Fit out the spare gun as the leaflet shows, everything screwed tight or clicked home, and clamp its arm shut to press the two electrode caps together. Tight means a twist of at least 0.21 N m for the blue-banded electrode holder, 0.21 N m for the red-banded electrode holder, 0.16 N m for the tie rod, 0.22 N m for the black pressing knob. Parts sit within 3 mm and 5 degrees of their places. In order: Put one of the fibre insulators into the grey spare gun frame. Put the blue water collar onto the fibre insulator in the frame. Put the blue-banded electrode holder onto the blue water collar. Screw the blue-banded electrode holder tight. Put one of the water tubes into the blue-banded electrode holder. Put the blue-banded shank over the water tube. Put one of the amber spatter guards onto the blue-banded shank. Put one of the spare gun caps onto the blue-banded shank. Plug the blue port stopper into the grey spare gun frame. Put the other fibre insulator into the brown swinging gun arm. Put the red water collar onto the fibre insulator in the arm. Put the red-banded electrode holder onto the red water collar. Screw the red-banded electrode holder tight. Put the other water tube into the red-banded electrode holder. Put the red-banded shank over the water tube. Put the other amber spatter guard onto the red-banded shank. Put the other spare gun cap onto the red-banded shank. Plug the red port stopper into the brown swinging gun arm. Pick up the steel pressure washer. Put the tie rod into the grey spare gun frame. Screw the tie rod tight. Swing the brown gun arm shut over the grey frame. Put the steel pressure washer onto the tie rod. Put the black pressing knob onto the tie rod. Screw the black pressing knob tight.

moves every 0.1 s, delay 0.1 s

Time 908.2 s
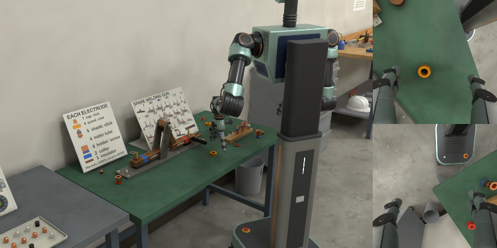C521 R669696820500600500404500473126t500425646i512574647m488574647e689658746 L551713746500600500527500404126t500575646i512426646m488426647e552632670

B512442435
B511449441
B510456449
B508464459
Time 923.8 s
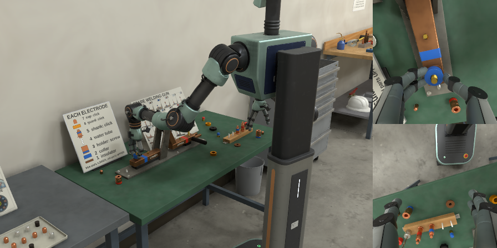C521 R600695763500600500417500444126t500425646i512574647m488574647e643658699 L437711703500600499555499417027t500522645i512478646m488478646e493645648

R505505514t500508500i500492500m500492500 Lt500494499i500505499m500505499
R509510530t500512500i500488500m500488500 Lt500501500i500501500m500501500
R512514542t500511500i500489500m500489500 Lt500501500i500498500m500498500
R512515547t500509499i500490499m500490499 L501499500500500500500t500502500i500497500m500497500
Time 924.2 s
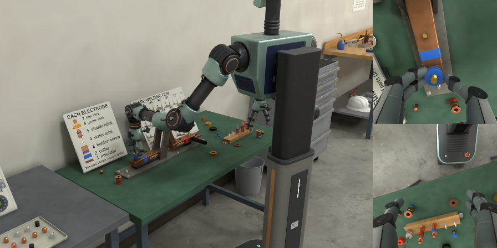C521 R603698771500600500417500444113t500434646i512564647m488564647e651657712 L437711703500600499555499417029t500524645i512478646m488478646e493645648

R512515547500501501500t500507500i500489500m500489500 L501499500t500503500i500496500m500496500
R513515546t500506500i500489500m500489500 Lt500508500i500492500m500492500
R513515545t500506500i500488500m500488500 Lt500508500i500492500m500492500
R512515543t500507500i500489500m500489500 L501497499
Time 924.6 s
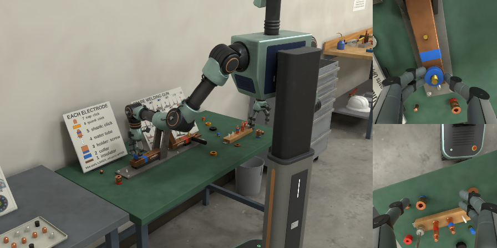C521 R608706791500600499417500445093t500443646i512552647m488552647e656654730 L437711704500600499555499417040t500529645i512473646m488472646e493645648

R509516532t500507500i500489500m500489500 L503486499t500503500
R506517520t500508500i500488500m500488500 L506474498
R503511508t500508500i500488500m500488500 L517470496
Rt500509500i500490500m500490500 L530474493
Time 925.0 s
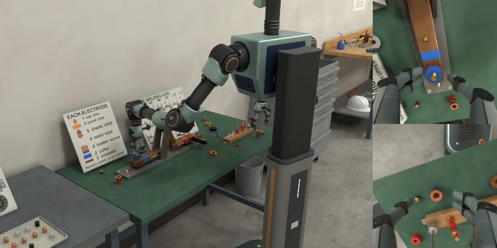C521 R611713803500600499417499444071t500451646i512539647m488539647e654652737 L439704703500600499555499417048t500533645i512468646m488468646e494645644

Rt500509500i500495500m500495500 L543482491
Rt500509500i500497500m500497500 L550491490
Rt500507500i500499500m500499500 L553496491
Rt500504499i500495499m500495499 L555497491
